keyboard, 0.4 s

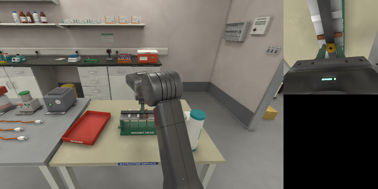R 6 471 695, 1 100 0, -4 0 -100, 33. Camera 625, 0 46 89, 100 0 0

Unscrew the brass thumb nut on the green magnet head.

> q47 x10
